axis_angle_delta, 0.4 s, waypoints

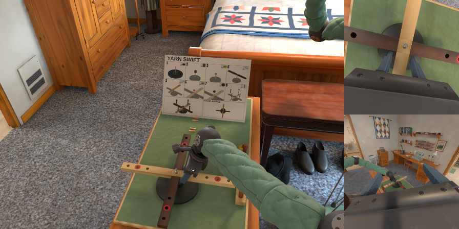R 595 -43 668, 37 93 -7, 90 -33 28, 110. L 732 516 92, 39 12 -91, 29 -96 0, 46. Camera 365 1142 964, 42 -66 -62, -86 -50 -6

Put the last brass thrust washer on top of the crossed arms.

right position: 0.0 0.0 0.0; rotation: 0.78 -0.63 -0.04 0.1
left position: -1.4 -3.4 2.9; rotation: 0.05 0.28 -0.96 2.0
